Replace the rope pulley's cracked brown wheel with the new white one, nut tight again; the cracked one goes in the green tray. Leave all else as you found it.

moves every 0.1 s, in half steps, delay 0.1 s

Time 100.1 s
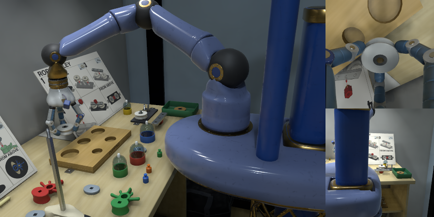C522 R424600470499600500400499501050t500467646i529517646m471516646e495507496

R589500563499512497500
R577500580499512497500
R567500590499512497500
R562500594499512497500
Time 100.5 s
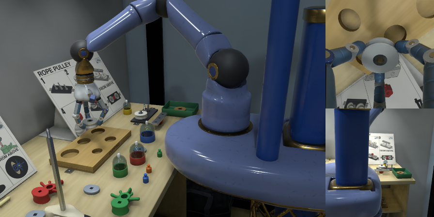C522 R440600485499600500400499509050t500467646i529517646m471516646e511501504

R562500594499512497500
R560500593501510498500
R558500593501510498500
R559500595501512498500
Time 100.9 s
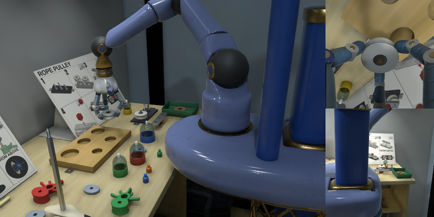C522 R453600505500600499401500517050t500467646i529517646m471516646e525500510

R559500595500512500500
R560500593502512501500
R560498593502512501500i488491495
R560498592501512498500
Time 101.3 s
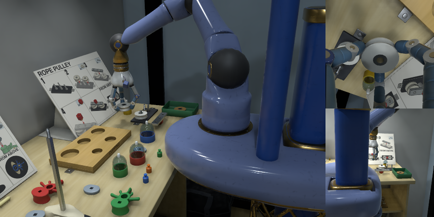C522 R465600524499600500403499525050t500467646i529517646m471516646e537501514

R560500593501512498500
R560500593501510498500
R558500593500510500500
R555506583502510501500
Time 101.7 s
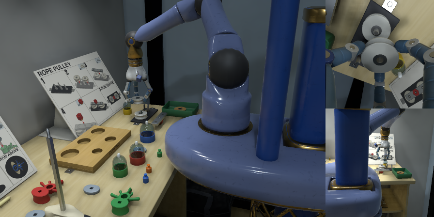C522 R477600544500600499405500533050t500467646i530516646m472516646e547505516

R548514573503510499500
R529526545
R510534520500504500500
R501524504
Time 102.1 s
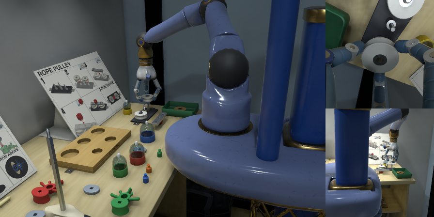C522 R484605554500600499407500537050t500467646i530516646m472516646e549510519

R500508500
R501500498
hold
hold
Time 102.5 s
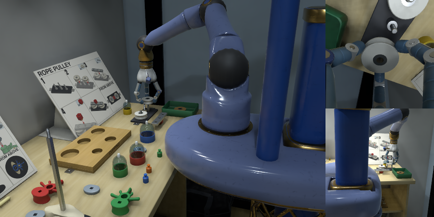C522 R484606554500600499407500538050t500467646i530516646m472516646e549510519

R500502500
R498504499m511493496
R498506499
R500508500
R500512500
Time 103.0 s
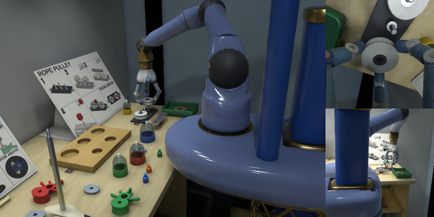C522 R484608554500600499407500538050t500467646i529516646m471516646e549511520

R500512500
R500512500
R499512502
R499510502
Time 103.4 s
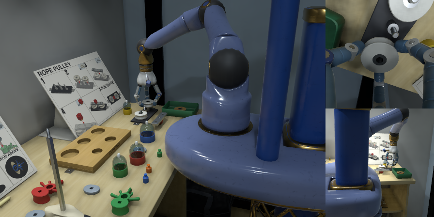C522 R484610554500600499407500538050t500467646i530516646m472515646e549513520

R500510500i487493496m510494497
R500512500
R500512500
R499512502
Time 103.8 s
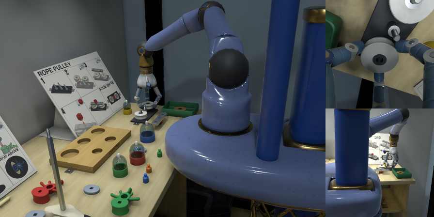C522 R484613554500600499407500538050t500466646i529516646m471515646e548514521

R499512502
R499512502
R500512500
R500510500
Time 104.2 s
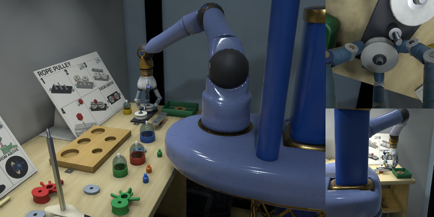C522 R484615554500600499407500538050t500466646i530516646m472515646e548515521

R499508502
hold
R500500500
hold
hold
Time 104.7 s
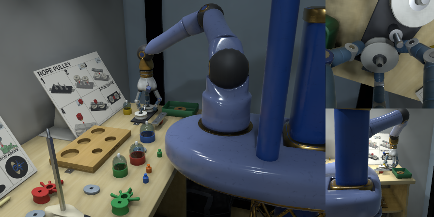C522 R484616554500600499407500538050t500467646i530516646m472515646e548516521

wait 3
R499500502t500508498i490494497m508495498
R499500502503500499500t500503499i496498499m503498499
Rt500499500i500501500m499500500
R499496502t500499500i501501500m499501500
R500474500t500499500i501501500m498501500
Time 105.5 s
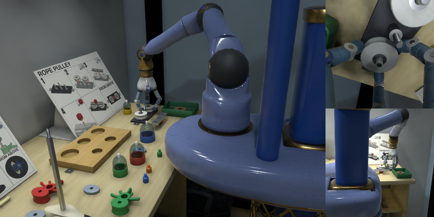C522 R484616554500600500407500538053t500465646i531517646m470516646e548515521

R502450494m500501500
R509436472500498500500m499501500
R521440444t500499500i500501500m498501500
R529460417i501501500m498502500
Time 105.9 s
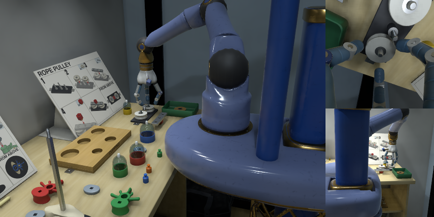C522 R486604549500600501407500537055t500464646i532517646m469517646e552506517

R536484402498498499500
R538498397t500499500
R534504402
R527514425
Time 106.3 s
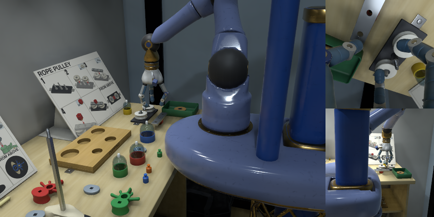C522 R493602529500600501407499536058t500463646i532518646m468518646e558495509

R518524451m500500501
R508520477
R503508492497498501500
R501500498
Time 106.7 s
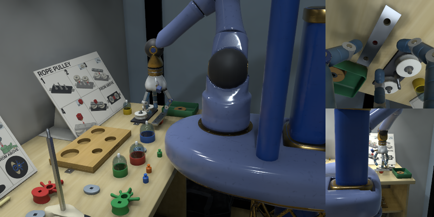C522 R495606522500600501407500536058t500463646i532518646m468518647e559494509

hold
R500504500
R500522500
R500540500500498500500
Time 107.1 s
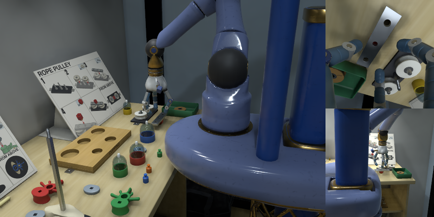C522 R496608522500600500406500535058t500463646i532518646m468518647e559495509

R500544500
R500536500
R500520500
R500506500
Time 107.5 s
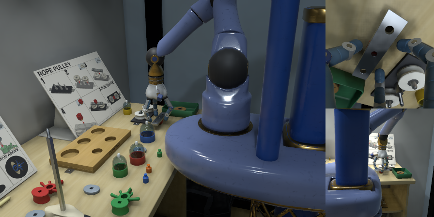C522 R495615522500600500406500534058t500463646i532518646m468518647e556499513

hold
Rt500502501i498499501m503498500
Rt500504501i496498501m505497500
Rt500504500i496498500
Rt500506500i495497500m505497500
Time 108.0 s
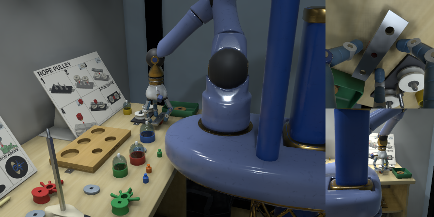C522 R495615522500600500406500534052t500465647i530517647m471516647e556499513

Rt500506500i495497500m505497500
Rt500505500i495498500m505497500
R500500500t500506500i495497500m505497500
Rt500501500i495497500m505497500
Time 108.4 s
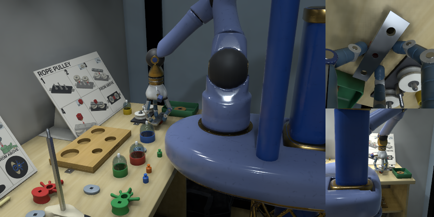C522 R495615522500600500406500534040t500471647i525514647m476513647e556499513

Ri495497500m501500500
Ri495497499
Ri495496499
Ri497498499
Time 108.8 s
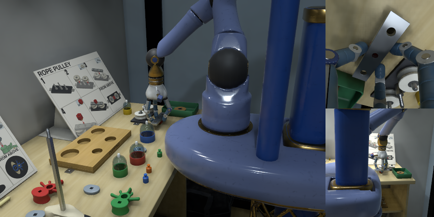C522 R495615522500600500406500534036t500471647i520513647m478513647e556499513

Rt500506498i496497498m506496498
Rt500509497i493495497m510494496
Rt500512496i491493495m512492494
Rm508493496
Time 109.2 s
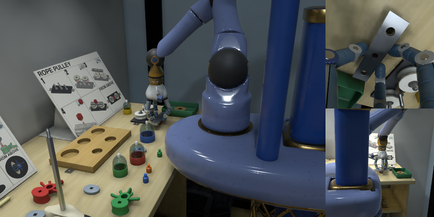C522 R495615522500600500406500534030t500472647i517512646m483512646e556499513

Rt500512496i494492497m503494498
Rt500511496i498492498m500494499
R500498500m500493499
R500486500
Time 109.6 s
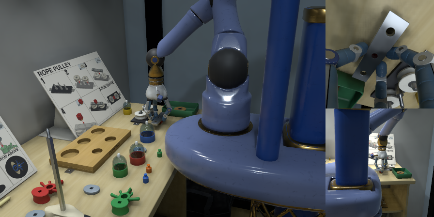C522 R495615522500600500406500534026t500472647i514511645m486511644e556499513

R499468502i499491498
R492450512i495494497m506494497
R479442527
R460452550
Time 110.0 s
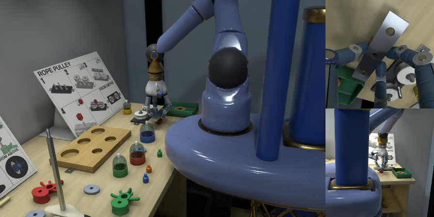C522 R494608524500600500406499534026t500472647i513511645m487511644e558496510

R448470569
R441486575m503494498
R445496572
R456506557
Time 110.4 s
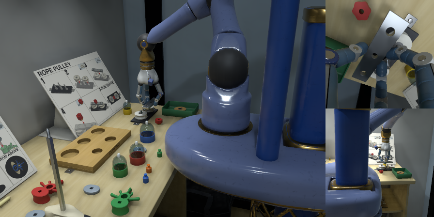C522 R484602538500600499406500534025t500472647i513511645m487511644e551503515

R470516539
R485514520
hold
hold
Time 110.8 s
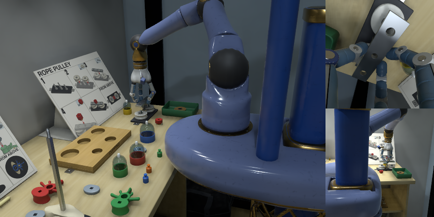C522 R478604545500600499406500534025t500472647i512511645m487511644e547507518

hold
hold
R501502498
R501504498500498500500
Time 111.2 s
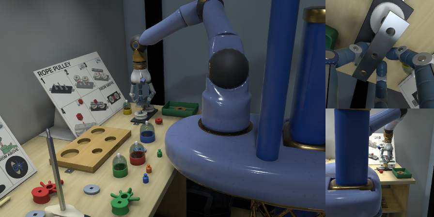C522 R478604545500600500406500534025t500472647i512511644m487511644e547507518

R501508498
R500510500
R500512500
R500512500
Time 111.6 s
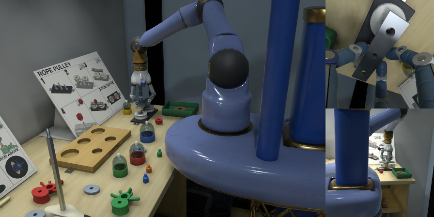C522 R478607545500600500406500534025t500472647i512511644m487511644e547508518

R500510500
R500510500
R500512500
R500512500
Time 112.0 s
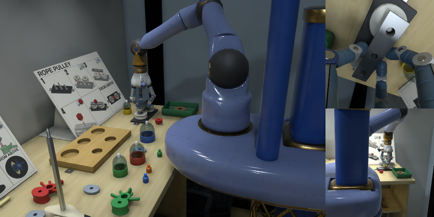C522 R478609545500600500406500534025t500472647i512511644m487511644e546510519

R500510500
R500510500
R500512500
R500512500
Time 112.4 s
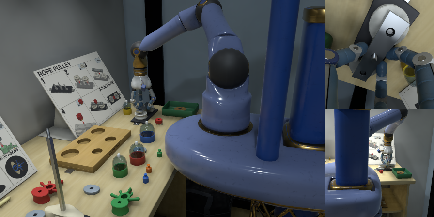C522 R478612545500600500406500534025t500472647i512511644m487511644e546511519

R500510500
R500508500
hold
R500498500
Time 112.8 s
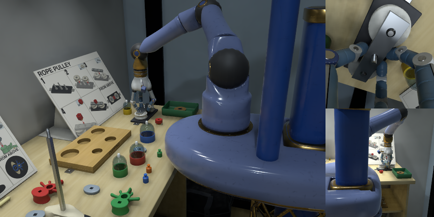C522 R478613545500600500406500534025t500472647i512511644m488511644e545512520

hold
hold
hold
hold
hold
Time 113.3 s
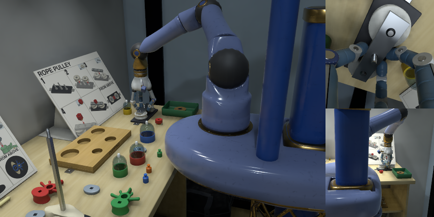C522 R478612545500600500406500534025t500472647i512511644m488511644e546511520

Rt500505499i498497499m502497499
R498498499t500499500i499500500m501500500
Ri501500500m499500500
R500494500t500499500i502501500m498501500
R500476500500498500500t500499500i503501500m497501500
R501456498500496500500t500498499i503501500m497501500
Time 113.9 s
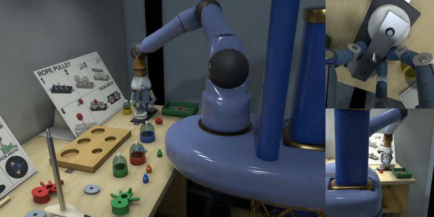C522 R478612545500600500406500533028t500470647i513512644m487512644e546510519

R507454492500488500500t500495499i510504501m490504501
R513464485501476498500t500497500i511503502m489503502
R520478477501468498500t500500501i510502502
R524488472498466499500t500503500i506501501m494501501
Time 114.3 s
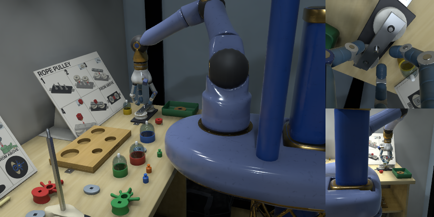C522 R480603543500600501402500522043t500466647i522515646m477515646e550505517

R525496468498464499500
R525498468500464500500i502500500
R528500467500464500500
R528500467498464499500i501500500
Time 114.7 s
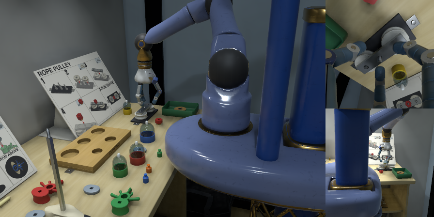C522 R485602536500600501400500496046t500469647i527516646m473516646e556503515

R526500466498464499500
R525500468498464499500
R527500469501466498500
R528502467501466498500
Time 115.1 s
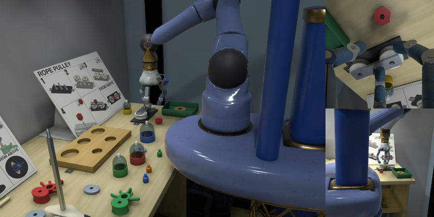C522 R491602529499600500405500470046t500469646i527516646m473516646e562501513

R526506466498464499500
R525514470498464499500
R520524477498466499500
R513528485500468500500
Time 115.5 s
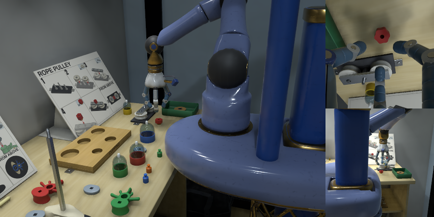C522 R496604523500600500415500447046t500469646i527516646m473516646e567502512

R504520493500480500500
hold
R500500500
hold
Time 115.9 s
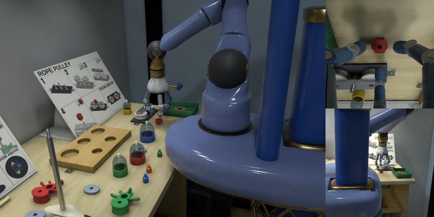C522 R497608521500600500422500437046t500469646i527516646m473516646e567504513

hold
hold
R498516499500498500500
R494532500
R494538500
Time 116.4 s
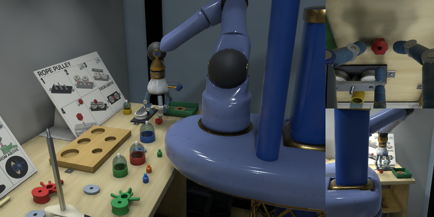C522 R497611521500600500423500436047t500469646i527516646m473516646e566505515

R498536499
R501530498
R500524500
hold
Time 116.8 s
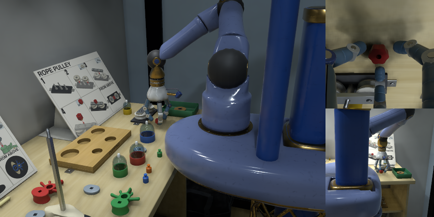C522 R497617521500600500423500436047t500469646i527516646m473516646e564509517

R500504500
hold
Rt500505500i496498500m504497500
hold
Rt500505500i496498500
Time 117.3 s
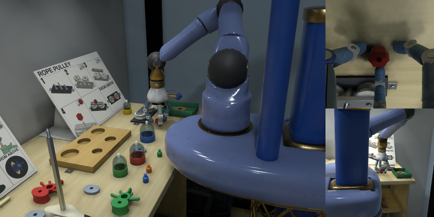C522 R497618521500600500423500436043t500471646i526515646m475515646e564510517

Rt500505500i496498500m504498500
Rt500505500i496498500m504498500
Rt500505500i496498500m504498500
Rt500505500i496498500m504498500
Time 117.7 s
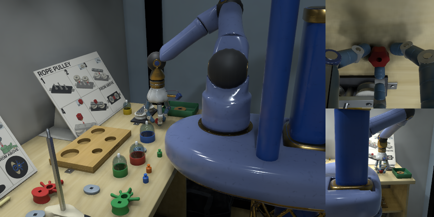C522 R497618521500600500423500436031t500477646i521512646m479512646e564510517

Rt500505500i496498500m504498500
Rt500501499i498499499m502499499
Rt500505497i493496496m507495496
Rt500509496i488493494m512492494
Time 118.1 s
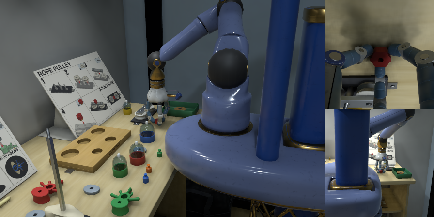C522 R497618521500600500423500436027t500479646i519512646m481511646e564509517

Rt500511495i487492493m513492493
Rm513493494
R500488500500496500500
R500468500500494500500
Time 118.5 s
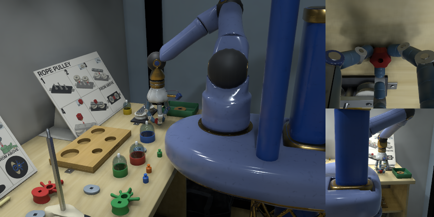C522 R496617521499600500424500435025t500480646i519511646m482511646e564509517

R497450503500486500500i487493494
R496442507500474500500
R489446515501468498500
R483452526501466498500
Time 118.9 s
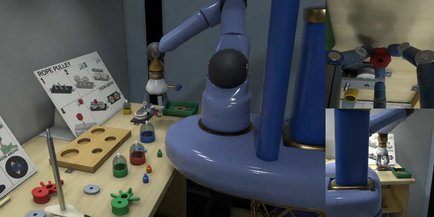C522 R495606523500600500435500424025t500481646i519511646m482511646e566505514

R475462536498466499500
R471474543498466499500
R466486546500466500500
R465494549502464501500
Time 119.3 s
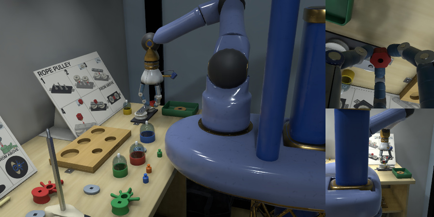C522 R489600531500600499456499410025t500481646i519511646m482511646e563508516

R467498550502464501500
R467500550500466500500
R469506542500470500500
R474516534502474501500
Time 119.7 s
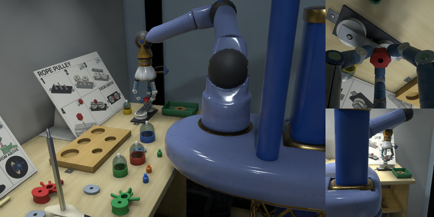C522 R482601541500600499479499402025t500481646i519511646m482511646e557514520

R484516522502482501500t500509496i487494494m512492494
R492508510
R499502504502498501500
hold
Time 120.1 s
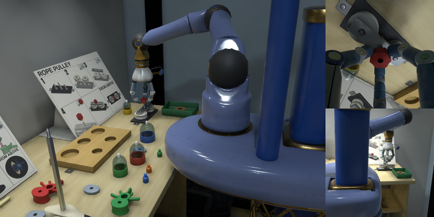C522 R480603544500600499487499401025t500481646i518511646m481511646e555517522

hold
hold
R502500501
R501504503
R499510502
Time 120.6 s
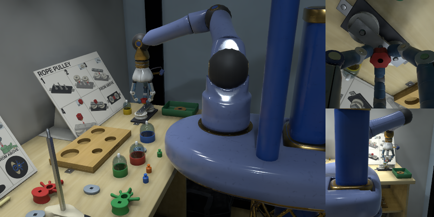C522 R481603545500600500487500401025t500481646i518511646m481511646e555517522

R500512500
R500512500
R500500500
R500498500
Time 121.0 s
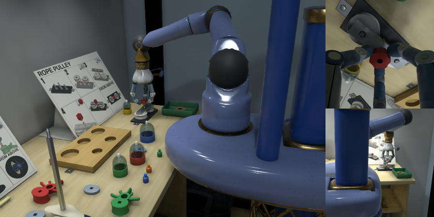C522 R480604545500600500487500401025t500480646i518511645m481510646e555518522

hold
hold
hold
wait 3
R500502500
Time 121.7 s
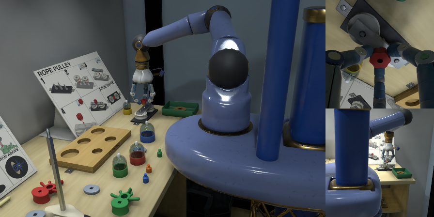C522 R481604545500600500487500401025t500480646i518511645m481510646e555518522

hold
hold
R500504500t500510496i488494495m513494494
hold
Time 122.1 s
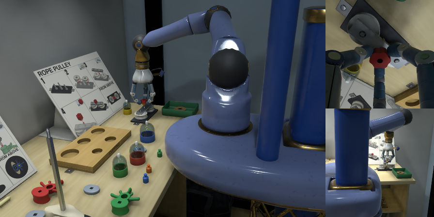C522 R480604545500600500487500401025t500480646i518511645m481510646e555518522

R501500498
R498498499
hold
R501498503
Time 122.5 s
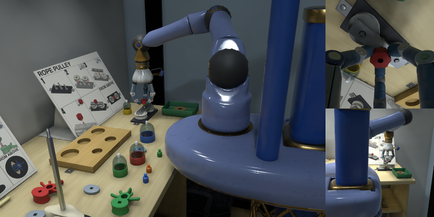C522 R480604545500600500487500401025t500481646i519511646m482511646e554518522

hold
hold
R500502500
R500504500
